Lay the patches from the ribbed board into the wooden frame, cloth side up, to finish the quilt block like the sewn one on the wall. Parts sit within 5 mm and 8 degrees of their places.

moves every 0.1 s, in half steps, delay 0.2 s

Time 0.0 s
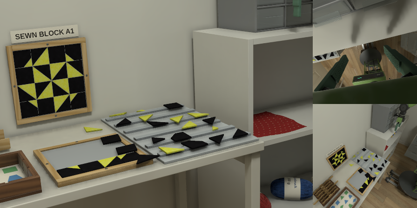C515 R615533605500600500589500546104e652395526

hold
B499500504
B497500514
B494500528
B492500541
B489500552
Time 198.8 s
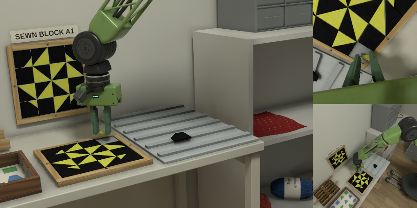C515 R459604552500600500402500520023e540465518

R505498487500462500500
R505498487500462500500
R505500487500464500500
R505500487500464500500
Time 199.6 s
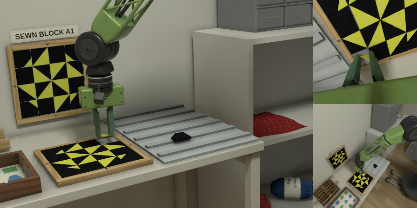C515 R461603547500600500406500465023e541462515

R501502497500490500500
R500504500
R500504500
hold
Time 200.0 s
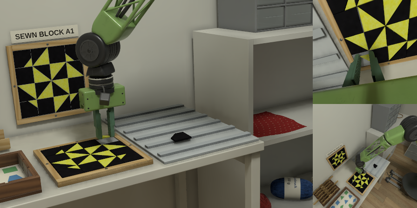C515 R462604546499600500411500455023e541462514

R500502500
hold
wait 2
R500504500
R500508500
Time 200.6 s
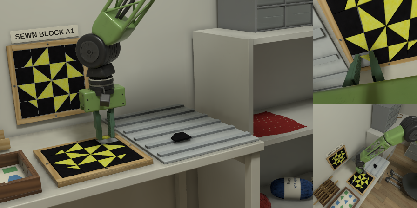C515 R462605546500600500411500455023e541462515

R498510501
R498510501500498500500
R500510500
R500508500
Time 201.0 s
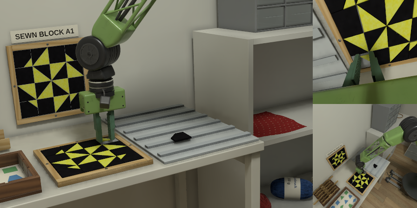C515 R462606546500600500411500455023e540463515

R500504500
hold
hold
R502500499
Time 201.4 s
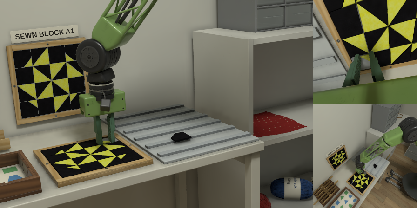C515 R462608546500600500411500454023e540464515

hold
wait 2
R500500500500500500510
R500500500500500500503
R500494500
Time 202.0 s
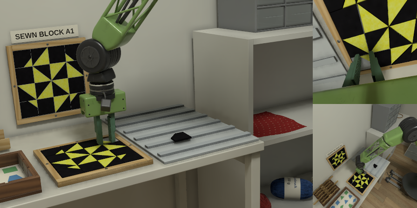C515 R462608546500600500411500454023e540464515

R500484500
R500474500500502500531
R504474500500504500500
R512480501500510500500
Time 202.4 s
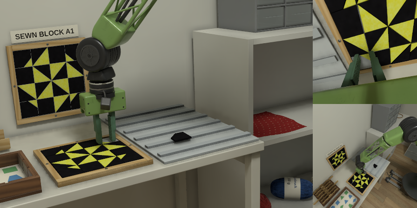C515 R462606546500600500411500454026e540463515

R522486501500520500500
R536490501499532498500
R548494504499544498500
R555496505500552500500
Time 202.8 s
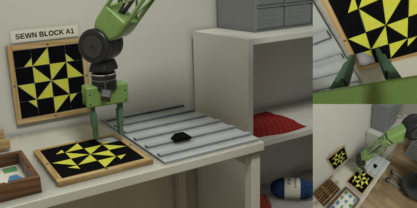C515 R465602546499600500407500462057e543459514

R560496505500554500500
R562496506500556500500
R562500506500556500500
R562500505500556500500
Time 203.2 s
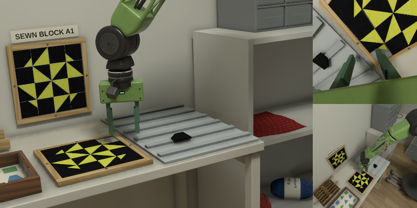C515 R476600547500600500400500499057e549452515

R562500505499556498500
R562500506497558499500
R562500506500558500500
R562500505500556500500
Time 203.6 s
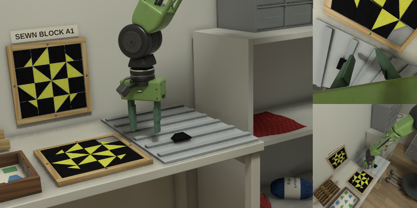C515 R490600548500600500409500541057e556446517

R559500504499554498500
R555498505499550498500
R546500505500542500500
R535500504500532500500
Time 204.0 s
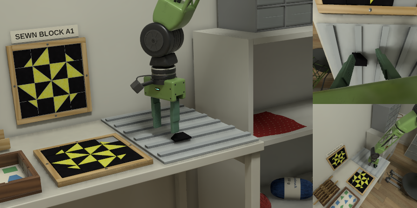C515 R504600549500600500435500576057e562441519

R523500503499520498500
R512500501500510500500
R503500501500504500500
hold
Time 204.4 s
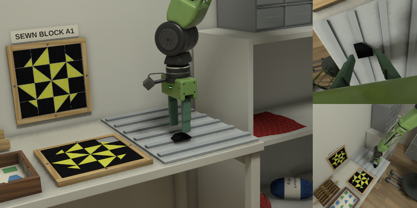C515 R512600550500600500456500590057e566439521

hold
hold
hold
R500508500
R502514499
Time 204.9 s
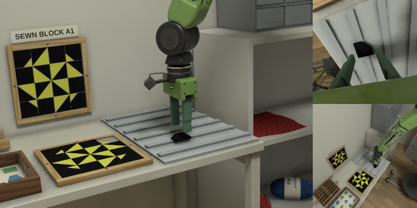C515 R513600550500600500458500591057e566438521

R500518500
R500518500
R500516500
R500514500
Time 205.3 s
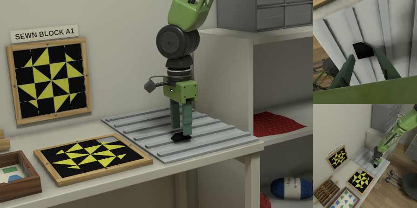C515 R513603550500600500458500591057e565440522

R500508500
R500506500
hold
hold
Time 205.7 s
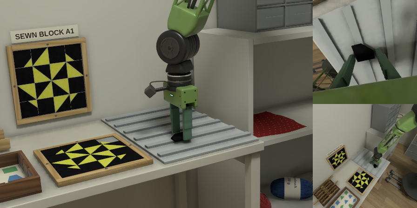C515 R512606550500600500458500591057e563442523

R500500500500500500488
hold
hold
hold
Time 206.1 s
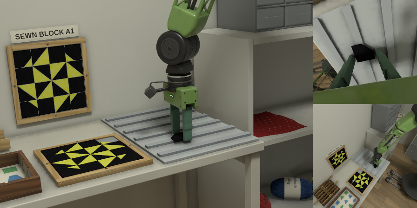C515 R513606550500600500458500591056e563442523

hold
R500500500500500500495
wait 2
R500494500
R500486500
R499484498500498500500
R496486500500496500500
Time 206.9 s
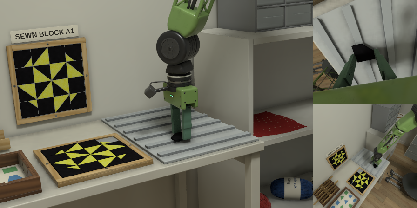C515 R513606550500600500458500591049e563442522

R487492501500490500500
R481496502500484500500
R472498502500476500500
R466498503500470500500
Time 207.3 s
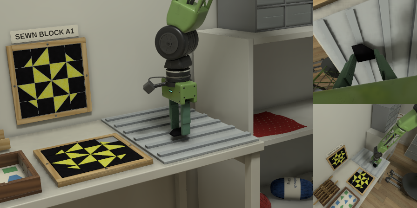C515 R511603550500600500454500589049e564440521

R462500504500466500500
R460502503500464500500
R460500503501462502500
R459500501501462502500
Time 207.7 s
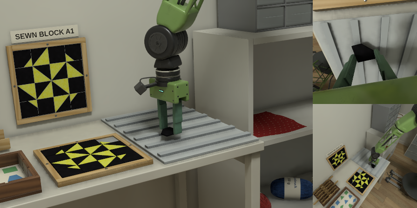C515 R504602551500600500436500577049e561443521

R458500504500464500500
R458502504500464500500
R460500503500464500500
R460498503501464502500
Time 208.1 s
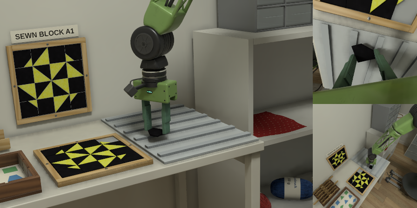C515 R495602551500600500417500556049e557447520

R460500503501462502500
R460500503500462500500
R460500503500464500500
R460500503500464500500
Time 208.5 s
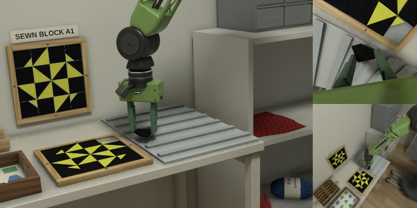C515 R487602552500600500406500533049e553450520

R460500503500464500500
R458502504501464502500
R460500503501464502500
R460498503500464500500
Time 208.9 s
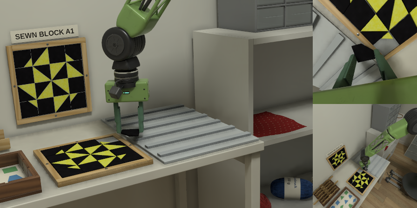C515 R477602553500600500400500502049e549455520

R460500503500464500500
R461502502500464500500
R466500503501470502500
R472502502501476502500
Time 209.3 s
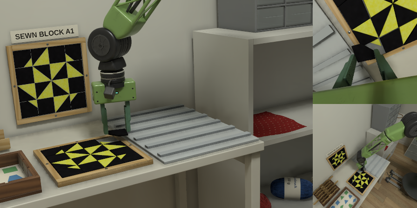C515 R468602553500600500404500474049e545460519

R483504501500484500500
R489504501500490500500
R496502502
R498502501
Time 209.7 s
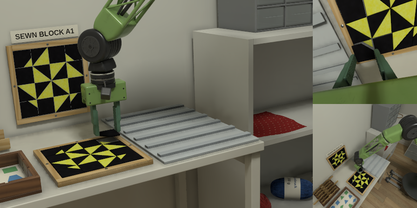C515 R462603554500600500410500456049e542464519

hold
hold
hold
R500504500
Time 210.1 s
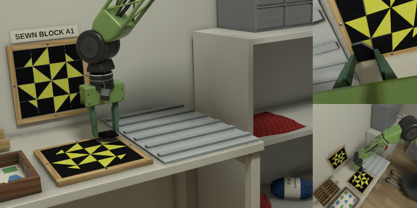C515 R461603554500600500411500454049e542464519

R500510500
R500512500
R500510500
R500508500
R500508500
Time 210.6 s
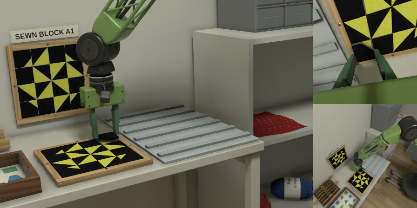C515 R461605554500600500411500454049e541465520

hold
R501502502
R501502502
hold
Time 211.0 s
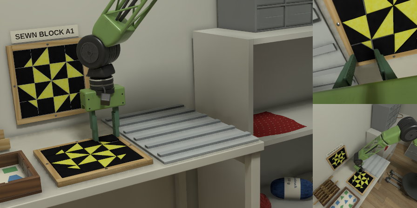C515 R461606554500600500411500454049e540466520

R499502498
hold
hold
R500500500500500500510
R500500500500500500503
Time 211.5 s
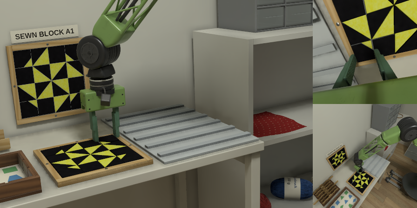C515 R461607554500600500411500454049e540466520

R500496500
R500468500
R500434500500498500540
R502408499500496500540
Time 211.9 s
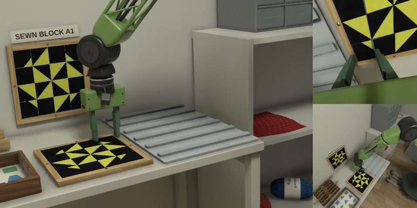C515 R461606554500600500411500454052e541466520

R500406496500492500540
R502410490500482500540
R504420485500472500532
R504440480499460498500
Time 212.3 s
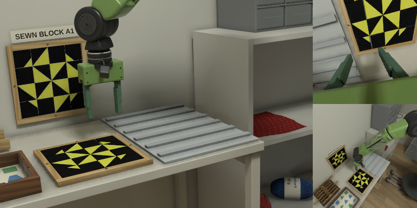C515 R461586553500600500414500450079e547456517

R506458475500450500500
R506478471500444500500
R505490469502446499500
R502498475505462497500
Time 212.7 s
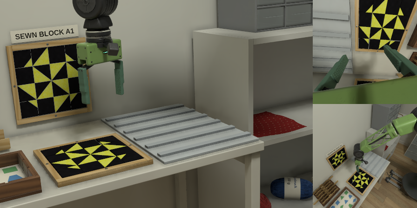C515 R463574549500600500435500424104e552448513

R501498488504484498500
hold
hold
hold
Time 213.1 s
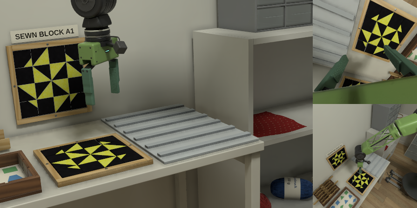C515 R463573544501600502454502411104e553446509

hold
hold
hold
hold
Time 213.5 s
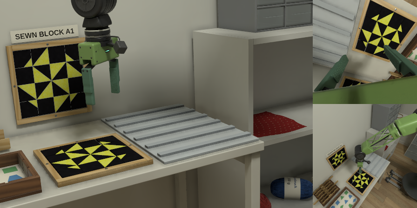C515 R463573545501600502454502411104e553446509

hold
hold
hold
hold
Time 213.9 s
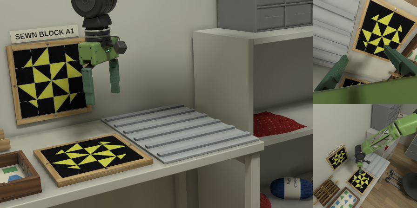C515 R463573545501600502454502411104e553446509

done
